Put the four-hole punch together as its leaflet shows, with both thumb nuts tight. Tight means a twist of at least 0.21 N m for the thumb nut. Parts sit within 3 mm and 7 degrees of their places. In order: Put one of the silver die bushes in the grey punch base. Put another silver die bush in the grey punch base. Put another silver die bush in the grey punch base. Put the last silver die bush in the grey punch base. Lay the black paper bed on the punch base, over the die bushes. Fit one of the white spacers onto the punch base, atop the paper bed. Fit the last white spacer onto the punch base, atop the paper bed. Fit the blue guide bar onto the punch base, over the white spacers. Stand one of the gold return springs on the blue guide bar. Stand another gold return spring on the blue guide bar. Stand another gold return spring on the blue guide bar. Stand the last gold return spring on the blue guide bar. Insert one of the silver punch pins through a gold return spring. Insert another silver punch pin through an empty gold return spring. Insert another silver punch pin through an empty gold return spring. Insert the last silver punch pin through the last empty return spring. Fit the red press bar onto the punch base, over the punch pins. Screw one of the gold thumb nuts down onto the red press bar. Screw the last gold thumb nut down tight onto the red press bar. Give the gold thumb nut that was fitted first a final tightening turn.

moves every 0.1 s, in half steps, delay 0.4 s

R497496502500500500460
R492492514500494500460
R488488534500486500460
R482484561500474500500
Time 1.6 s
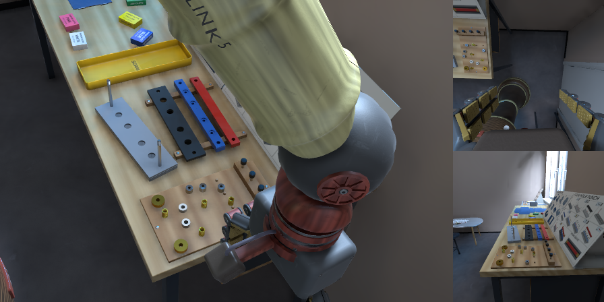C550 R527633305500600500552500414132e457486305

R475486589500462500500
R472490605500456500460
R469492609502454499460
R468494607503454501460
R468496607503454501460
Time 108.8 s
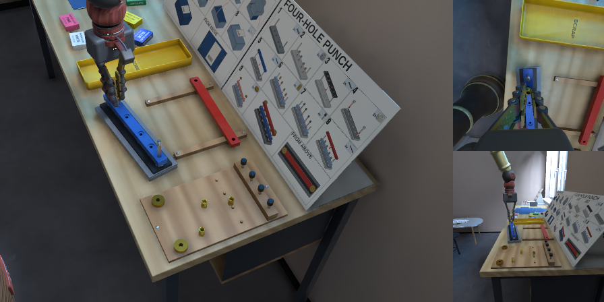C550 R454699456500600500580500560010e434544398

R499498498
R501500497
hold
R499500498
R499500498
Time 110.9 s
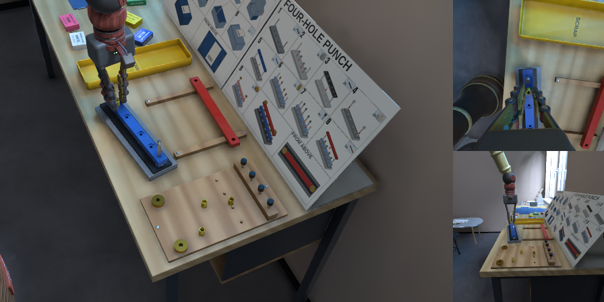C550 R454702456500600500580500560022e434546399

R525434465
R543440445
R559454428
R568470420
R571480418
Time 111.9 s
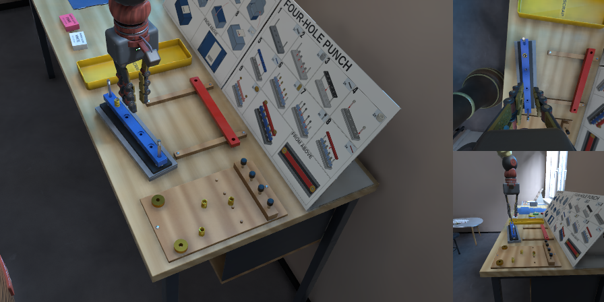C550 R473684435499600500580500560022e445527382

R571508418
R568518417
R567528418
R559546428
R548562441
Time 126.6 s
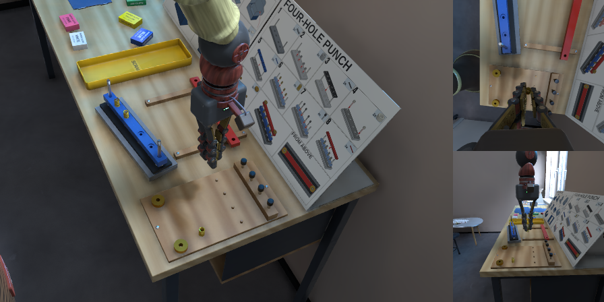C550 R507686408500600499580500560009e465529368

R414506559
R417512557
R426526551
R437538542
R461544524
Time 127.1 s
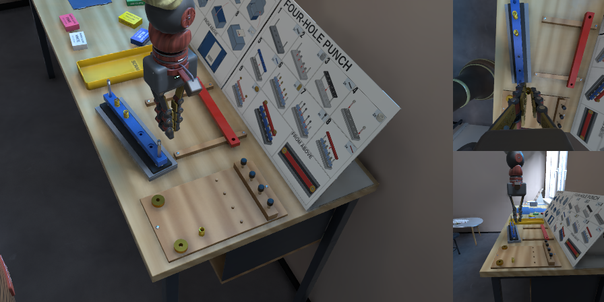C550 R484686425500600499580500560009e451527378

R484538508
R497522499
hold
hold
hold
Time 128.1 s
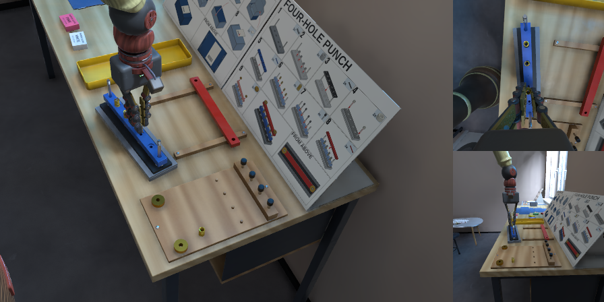C550 R471697434500600500580500560009e445536387

R500504496
R499508498
R499508498
R499508498
R500508496
R501504497
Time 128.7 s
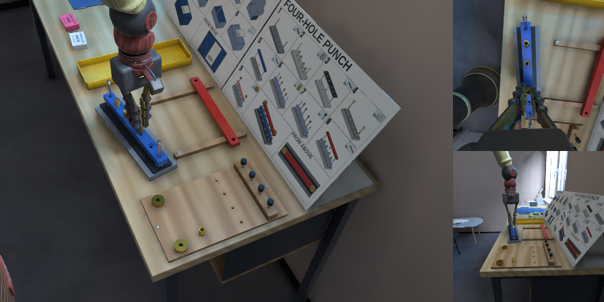C550 R471698434500600500580500560009e445537388

R501500497
R499500498
hold
R499500498
R499500498
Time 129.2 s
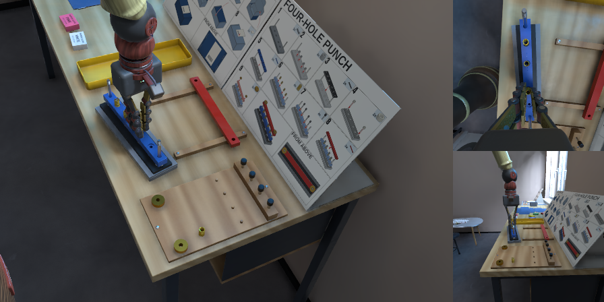C550 R471700434500600500580500560009e446539388

R500500496
R499496498
hold
hold
R500496496
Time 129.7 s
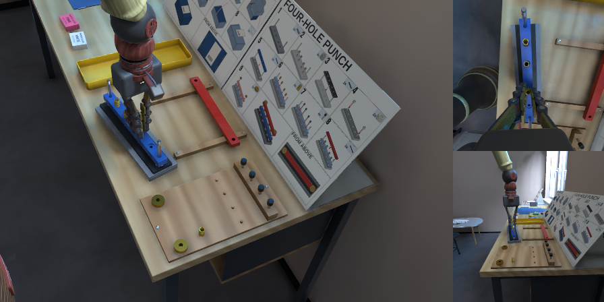C550 R471701434500600500580500560009e446540389

hold
hold
R499496498500500500514
R499496498500500500513
hold
hold
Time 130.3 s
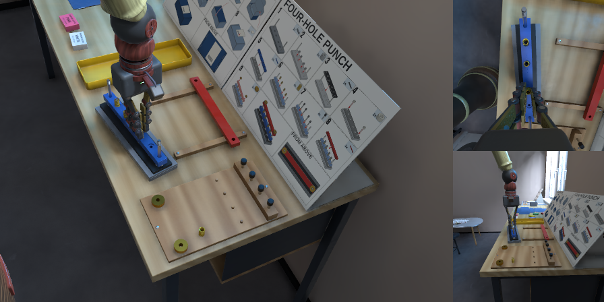C550 R471701434500600500580500560009e446540388

hold
hold
hold
hold
R501494497
R500478496
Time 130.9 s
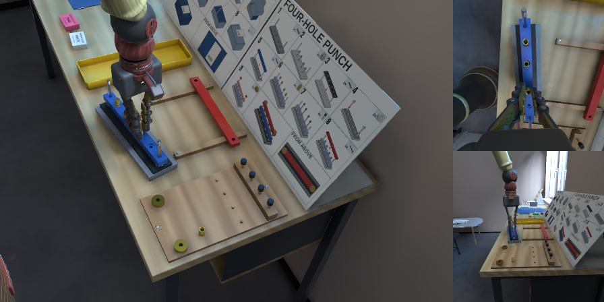C550 R471701434500600500580500560020e446540388

R501456494
R510436482500504500500
R522430460500508500500
R538442436500510500500
R549458417500510500500
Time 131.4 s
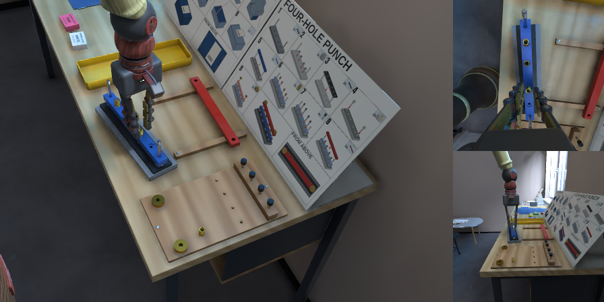C550 R471697434500600500580500560022e445536387

R556474408498510501500
R557484407498510501500
R557492407498508501500
R556496406499508498500
R558502404499510498500
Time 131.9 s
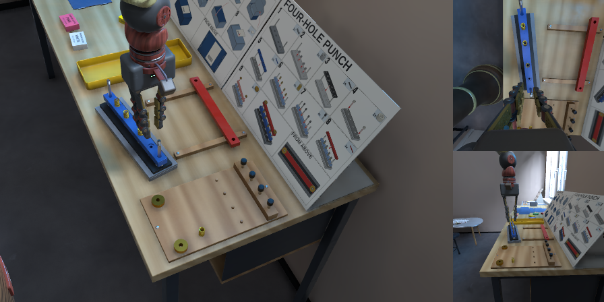C550 R482684417500600501585500553022e451523375

R556510406499510498500
R556522408497510499500
R553536415497510499500
R542556428499510498500
R533570446499510498500
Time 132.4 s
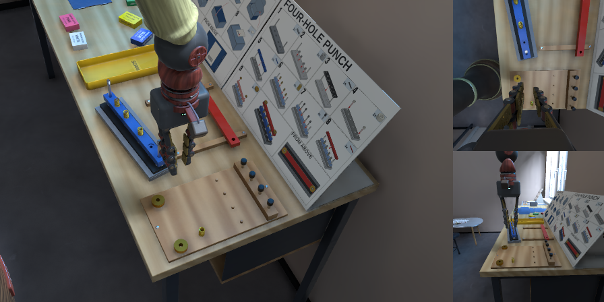C550 R497685393500600501589500546022e462521361

R518566468
R506552487499504498500
R500528496
hold
R499496498
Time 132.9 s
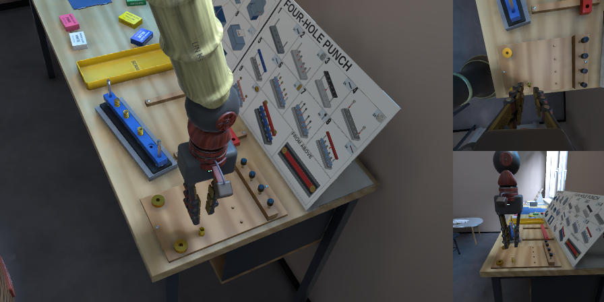C550 R508699377499600500592501538022e475533354

hold
hold
hold
hold
hold
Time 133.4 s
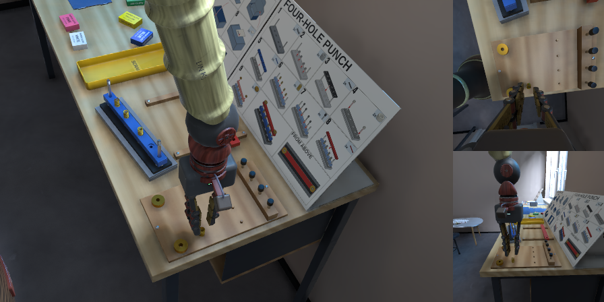C550 R508703376500600500593500537022e476536355

R499516498
R502532499
R502538499
R503528501
R498514497
hold
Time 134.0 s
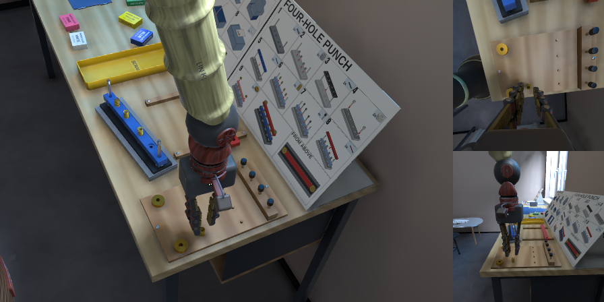C550 R508706376500600499593501537022e477540356

R498496497
R498498497500500500478
R499498498
hold
hold
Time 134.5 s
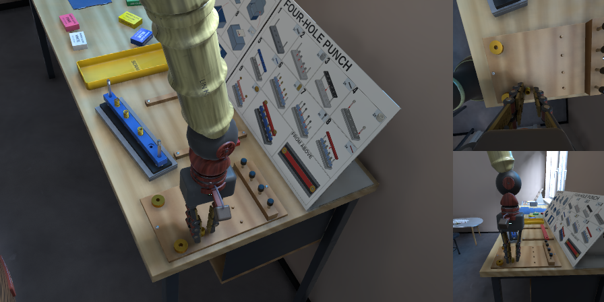C550 R508711377500600500593500537022e478543357

hold
hold
hold
hold
hold
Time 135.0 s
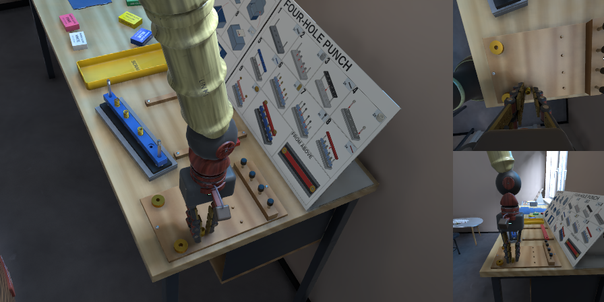C550 R508712377500600499593501537013e478543357

hold
hold
hold
R499474498
R497448499
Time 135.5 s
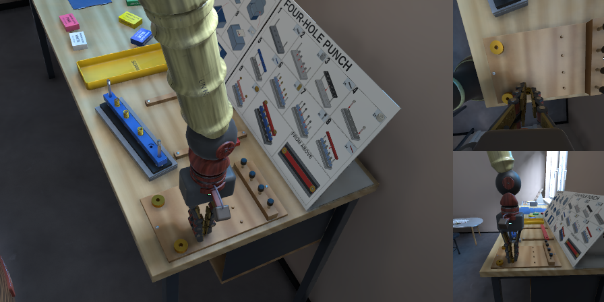C550 R508712377500600499593501537009e478543357

R495418508
R485402517
R474400538
R462412557
R454434574
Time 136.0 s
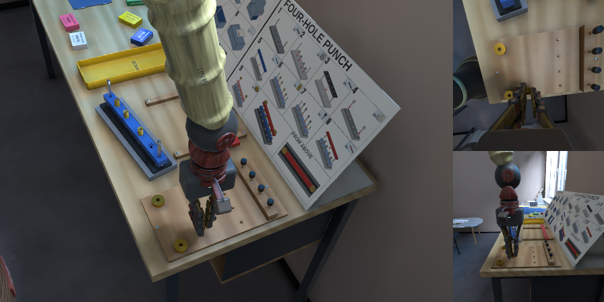C550 R507702377500600500593500537009e475535355

R447456585501500502500
R440478592
R439488595
R439496595
R438502593
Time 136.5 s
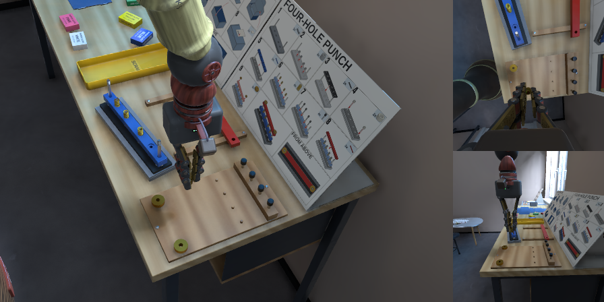C550 R497682393500600499593500537009e461520361

R443510586
R452518575
R469538545
R486554518
R497556502
